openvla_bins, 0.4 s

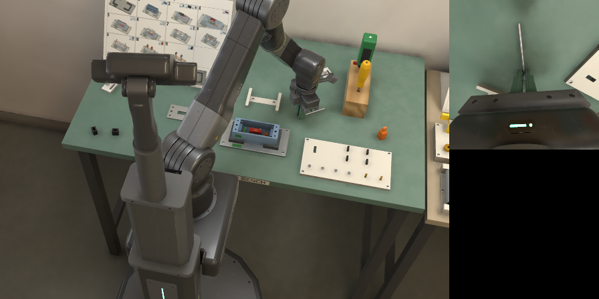R 247 -115 1858, -1 59 80, 38 75 -55, 5. Base. Camera 1432, 2 -60 -80

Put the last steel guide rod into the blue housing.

127 123 122 128 128 128 0 128 128 128
